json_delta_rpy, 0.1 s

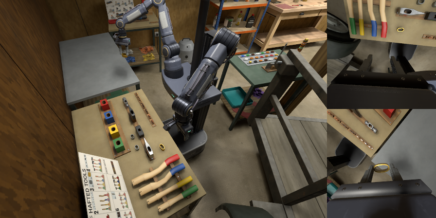R 374 -429 1083, 12 12 -99, 71 -71 0, 46. L 332 435 1044, -11 -1 -99, 2 -100 1, 53. Base. Camera 622 800 1746, -30 -60 -74, -89 45 -1

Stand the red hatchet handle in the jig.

{"right": {"position": {"x": 0.3, "y": 0.1, "z": -0.1}, "grip": 0.33}, "left": {"position": {"x": 11.6, "y": 0.7, "z": -18.0}, "rotation": {"roll": -0.1, "pitch": 1.5, "yaw": 0.3}}}
